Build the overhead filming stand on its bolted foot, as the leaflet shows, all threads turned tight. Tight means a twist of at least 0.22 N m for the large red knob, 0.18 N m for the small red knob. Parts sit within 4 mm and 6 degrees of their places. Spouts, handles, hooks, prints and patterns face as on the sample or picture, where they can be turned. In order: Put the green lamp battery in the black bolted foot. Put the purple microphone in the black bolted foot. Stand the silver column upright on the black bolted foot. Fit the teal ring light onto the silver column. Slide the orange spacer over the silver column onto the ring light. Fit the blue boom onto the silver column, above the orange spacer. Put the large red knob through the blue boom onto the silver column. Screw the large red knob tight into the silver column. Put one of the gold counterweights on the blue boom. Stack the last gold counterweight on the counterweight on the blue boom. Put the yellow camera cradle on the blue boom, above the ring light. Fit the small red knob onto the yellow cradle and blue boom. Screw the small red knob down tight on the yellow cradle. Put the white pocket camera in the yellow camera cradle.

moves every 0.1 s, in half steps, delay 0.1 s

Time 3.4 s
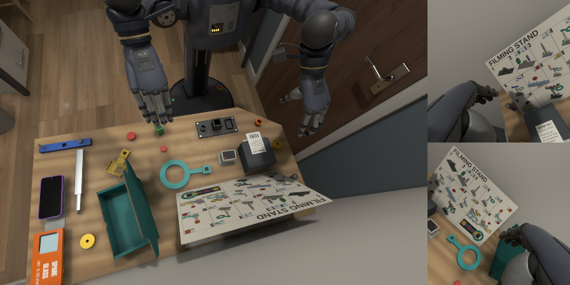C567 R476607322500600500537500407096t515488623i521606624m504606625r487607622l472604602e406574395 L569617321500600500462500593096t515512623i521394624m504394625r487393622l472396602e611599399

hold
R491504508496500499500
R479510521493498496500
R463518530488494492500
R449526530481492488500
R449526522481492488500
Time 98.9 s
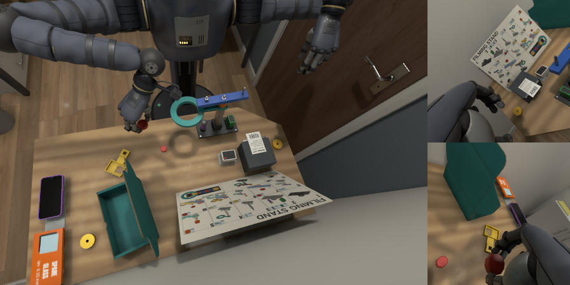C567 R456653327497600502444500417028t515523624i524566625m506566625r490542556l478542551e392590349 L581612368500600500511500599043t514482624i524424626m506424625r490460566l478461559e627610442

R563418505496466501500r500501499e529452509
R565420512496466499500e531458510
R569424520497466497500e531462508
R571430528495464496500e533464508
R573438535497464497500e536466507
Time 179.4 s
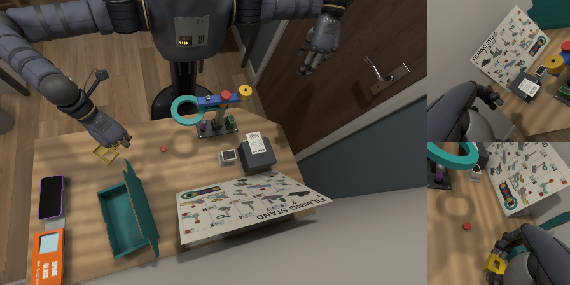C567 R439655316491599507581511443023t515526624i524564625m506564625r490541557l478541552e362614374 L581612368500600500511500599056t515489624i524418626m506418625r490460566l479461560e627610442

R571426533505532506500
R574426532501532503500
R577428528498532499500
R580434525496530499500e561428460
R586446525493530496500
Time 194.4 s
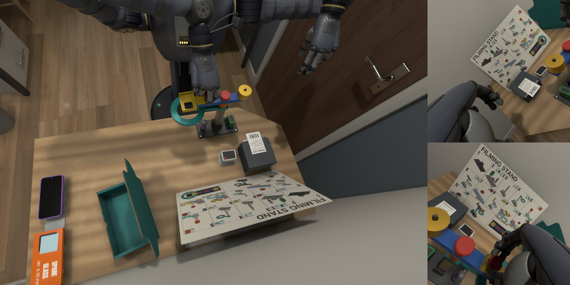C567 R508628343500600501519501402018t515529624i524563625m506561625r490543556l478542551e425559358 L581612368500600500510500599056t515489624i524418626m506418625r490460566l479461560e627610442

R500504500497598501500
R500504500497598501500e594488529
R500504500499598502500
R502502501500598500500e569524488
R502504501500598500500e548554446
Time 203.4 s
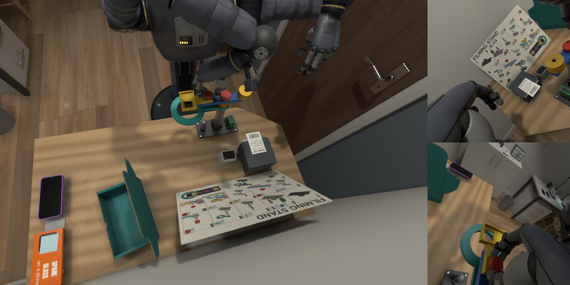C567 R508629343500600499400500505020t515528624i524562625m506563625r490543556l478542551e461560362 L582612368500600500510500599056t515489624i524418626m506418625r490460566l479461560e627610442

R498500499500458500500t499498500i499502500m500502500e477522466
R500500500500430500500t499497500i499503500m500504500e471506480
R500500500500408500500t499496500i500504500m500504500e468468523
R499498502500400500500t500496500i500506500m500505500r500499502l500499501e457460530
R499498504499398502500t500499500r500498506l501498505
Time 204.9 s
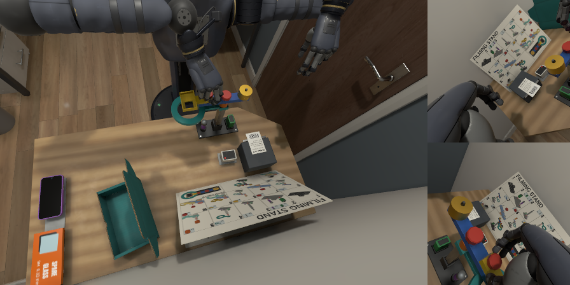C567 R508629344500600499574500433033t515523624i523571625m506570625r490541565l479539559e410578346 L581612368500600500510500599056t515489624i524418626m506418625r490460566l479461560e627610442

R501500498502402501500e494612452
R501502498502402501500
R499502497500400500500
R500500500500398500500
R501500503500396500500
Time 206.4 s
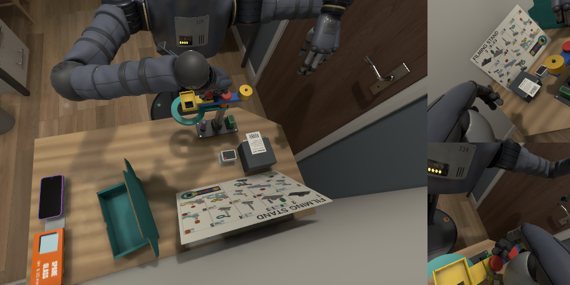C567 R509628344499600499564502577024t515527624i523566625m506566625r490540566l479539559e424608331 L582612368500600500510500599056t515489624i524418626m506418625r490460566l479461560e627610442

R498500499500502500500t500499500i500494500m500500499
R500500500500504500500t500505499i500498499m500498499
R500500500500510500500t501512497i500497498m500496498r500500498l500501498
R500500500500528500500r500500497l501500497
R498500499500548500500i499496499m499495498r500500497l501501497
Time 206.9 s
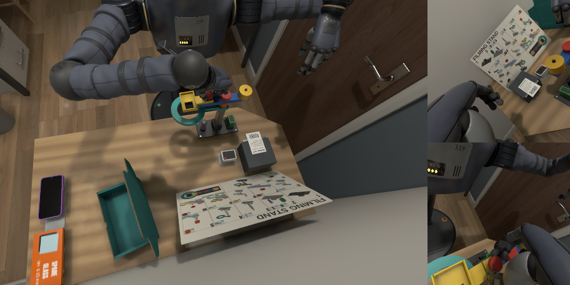C567 R509628344499600499568502574020t515529624i524564625m507564625r490540565l479539559e423608331 L581612368500600500510500599056t515489624i524418626m506418625r490460566l479461560e627610442

R498500499498572499500i499495499m499494498r500500497l501501497e442476517
R497500501498592499500i499494499r500500497
R499500502499600497500t502511497m500494498r500500497l500500498e442450530
R500500500499600497500t503513496i499493498m500493498r500500497l500500498
R500500500499600497500t503514496l500500498
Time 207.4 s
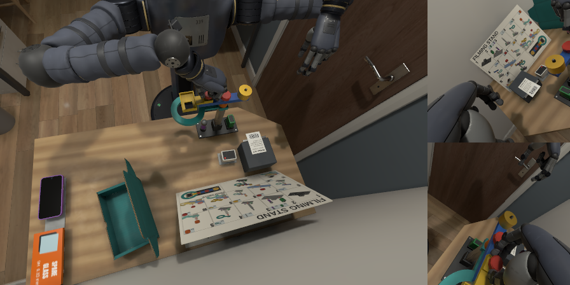C567 R509629344498600499599502513019t514529624i524563625m506564625r490540560l479540554e409600336 L581612368500600500510500599056t515489624i524418626m506418625r490460566l479461560e627610442

R501500503501600498500i498493498r500501498l500501498e506424529
R501498503500602500500r500501498
R502498501498602499500
R503500499498602499500r499501499l500501499
R500500500500602500500e584428526
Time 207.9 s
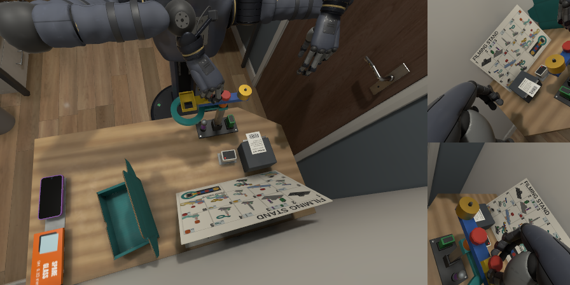C567 R509629344499600499569500427019t515530624i524563625m506563625r490541557l479541552e413581343 L581612368500600500510500599056t515489624i524418626m506418625r490460566l479461560e627610442

R500500500498602499500
R500500500498600499500r500502499
R502498501499600497500
R500500500500602500500e589470530
R500500500500600500500e584462547
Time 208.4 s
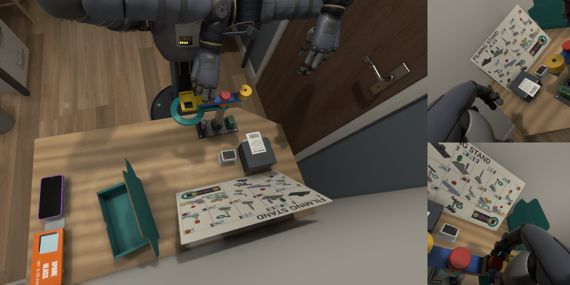C567 R509629344499600499481499402019t515530624i524563625m506563625r490543556l478542551e437566350 L581612368500600500510500599056t515489624i524418626m506418625r490460566l479461560e627610442

R499500502498600499500e578460558
R499498502498600499500e570478543
R502498501499594497500e552518495
R501500498498558499500
R497500497500520500500
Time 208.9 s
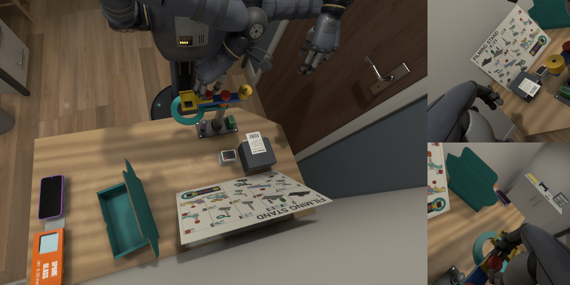C567 R509628344499600499410499457019t515530624i524563626m506563625r490543556l478542551e456561359 L582612368500600500510500599056t515489624i524418626m506418625r490460566l479461560e627610442

hold
hold
hold
hold
hold
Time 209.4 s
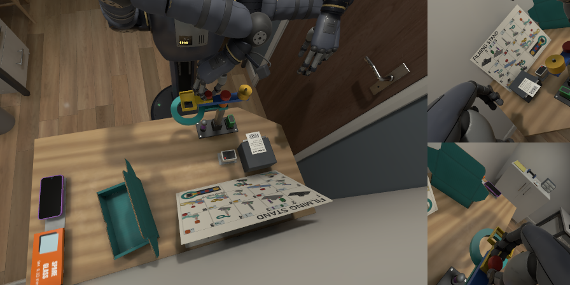C567 R509629344499600499406498465019t515530624i524563626m506563625r490543556l478542551e457562358 L581612368500600500510500599056t515489624i524418626m506418625r490460566l479461560e627610442

R499500502500496500500t501512497i499493498
R500500500500490500500t500506499i500497499m500497499
R500498500500474500500t500499500i500501500m500501500e491488510
R500500500500456500500t500498500i500502500m500502500e484468531
R497500501502430501500t500497500i500503500m500503500e466466529
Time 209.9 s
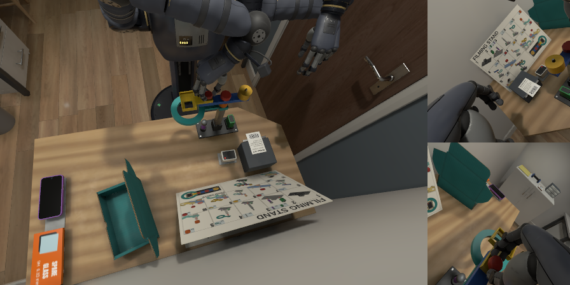C567 R509629343499600499410498456020t516529625i524564626m506564625r490543556l478542551e456561358 L581612368500600500510500599056t515489624i524418626m506418625r490460566l479461560e627610442

R497500501502408501500t500497500i500504500m500504500
R498500499502398501500t499496500i500505500m500505500r500499502l500499501
R499500497502396501500r500498506l501498506
R500500500502396501500r500499504l500499504
R499500502500396500500l500499503
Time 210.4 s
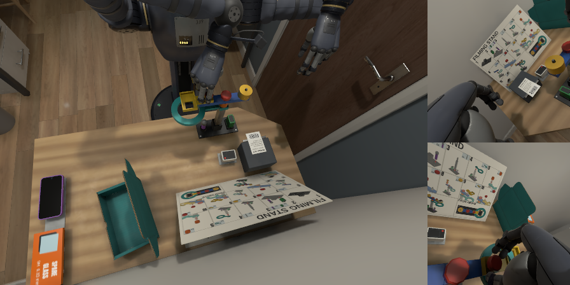C567 R509629343499600499472499404031t515524625i524570626m506570625r490542558l478540553e439558358 L581612368500600500510500599056t515489624i524418626m506418625r490460566l479461560e627610442

R499500502500396500500r500498503l500500502
R498500499502396501500r500498504e403564463
R499500497502396501500
R498500499502396501500r500500502l500500502
R500500500502398501500
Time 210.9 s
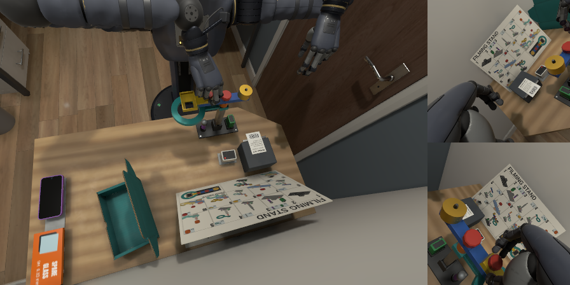C567 R509629344499600499565500424032t515523625i524570626m506570625r490539564l478540557e414574348 L581612368500600500510500599056t515489624i524418626m506418625r490460566l479461560e627610442

R503500499502402501500r500501501e473600458
R501500498502402501500r500501501l501500501e502620448
R499502497501398503500
R499502497502394501500
R501500503502394501500l500499501
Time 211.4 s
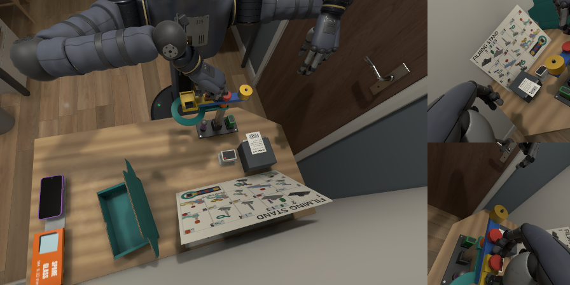C567 R508629343498600499600502508032t515523625i524570626m506570625r490540566l479540559e409600336 L581612368500600500510500599056t515489624i524418626m506418625r490460566l479461560e627610442

R501500503500394500500
R502500501500398500500
R500500500502430501500
R500500500499472502500
R500500500497494501500
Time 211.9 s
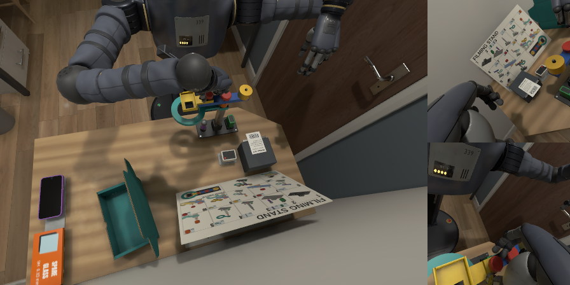C567 R509629344499600500557500582032t515523625i524570626m506570625r490540566l479539560e427611330 L582612368500600500510500599056t515489624i524418626m506418625r490460566l479461560e627610442

R497500501
Rt500503500i500497500m500497500
R501500498500502500500t500506500i500494500m500495500
R501498498502502501500m500495500e497492501
R500498500502502501500t500505500i500494500m500495500
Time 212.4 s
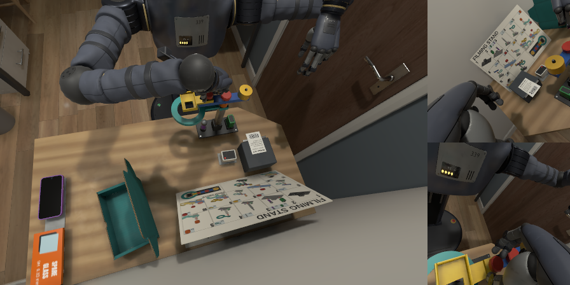C567 R509629344499600499555501584027t515526625i524568626m506568625r490540566l479539560e428611330 L581612368500600500510500599056t515489624i524418626m506418625r490460566l479461560e627610442

R500498500500504500500t500505500i500494500m500495500
Rt500502499i500498499m500499499
R498500499500502500500t501508497i499497498m500498498r500500499l500500499
R500500500500504500500t501514496i499495498m500495498r500500497l501500497
R500498500500508500500t501515496i498493498m500493498
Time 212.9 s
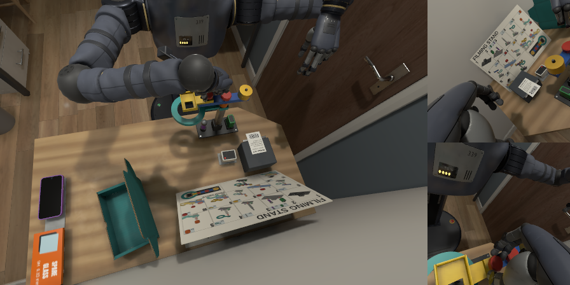C567 R509628343499600500557501582021t515528624i524564625m506565625r490540566l478539560e427610330 L581612368500600500510500599056t515489624i524418626m506418625r490460566l479461560e627610442

R499498502500522500500r500500497l501501497
R499500502498544499500t502513496i499492498m500493497r500500497l501501497
R498500499498570499500r500500497
R498500499498590499500r500500497l500500498e428468522
R500498500498600499500
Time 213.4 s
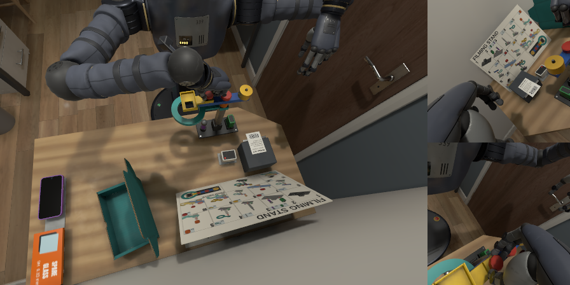C567 R509629343498600499581502559019t514530624i524563625m506564625r490540561l479540555e419608332 L581612368500600500510500599056t515489624i524418626m506418625r490460566l479461560e627610442

R499498502498604499500r500501497l500500498
R499498502499602497500
R500498500499600497500e489430528
R500498500500600500500i498494498r499501498l500501499
R502498501500602500500t503509498i499496499m500495498
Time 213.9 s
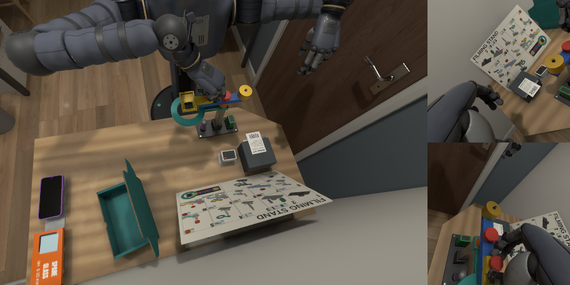C567 R508629343498600499595501469019t514530624i524563625m506564625r490541557l479540552e407593339 L581612368500600500510500599056t515489624i524418626m506418625r490460566l479461560e627610442

R502498501498604499500i499495499r500501499l500501499
R500498500498606499500r500502499l500501499e576420526
R500498500498606499500t502511497
R500498500498604499500t502510497
R500498500498604499500e597452531
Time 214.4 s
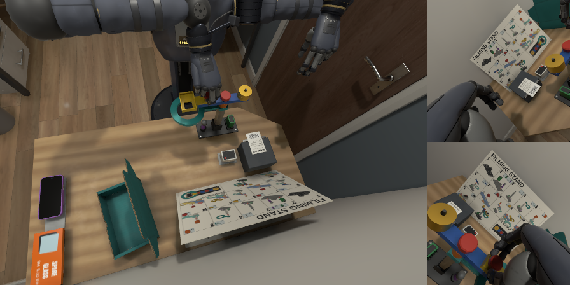C567 R509629343499600500529500404020t515529624i524563626m506564625r490543556l478542551e424573345 L581612368500600500510500599056t515489624i524418626m506418625r490460566l479461560e627610442

R500498500498604499500
R499498502497604501500e590456547
R499498502500604500500e584448566
R500498500498604499500t501511497e575460561
R500498500498602499500t502513497i499494498m499494498e561506513
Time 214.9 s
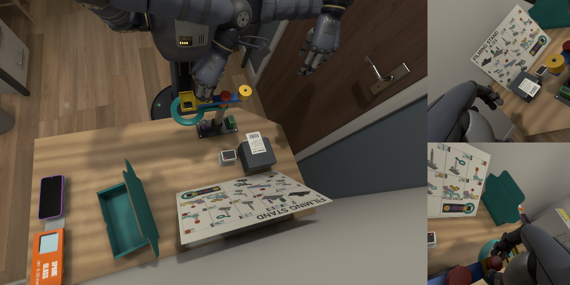C567 R509629344499600500436499423020t515529624i524563626m506564625r490543556l478542551e448561357 L581612368500600500510500599056t515489624i524418626m506418625r490460566l479461560e627610442

R500498500498570499500t502514497i498493498m499493498e534528479
R497500497500530500500t502511497i499495498m500495498
Rt502510497
hold
hold
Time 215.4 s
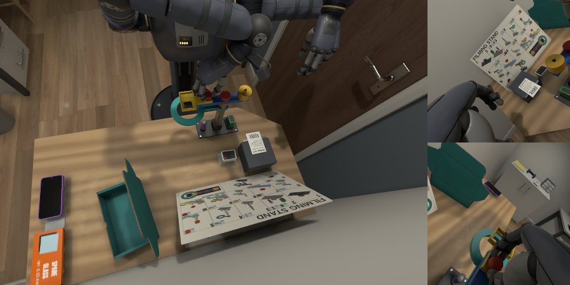C567 R509629343499600499406499465019t515529624i524563625m506564625r490543556l478542551e457563357 L581612368500600500510500599056t515489624i524418626m506418625r490460566l479461560e627610442

Ri499496499
hold
R498496499
hold
hold
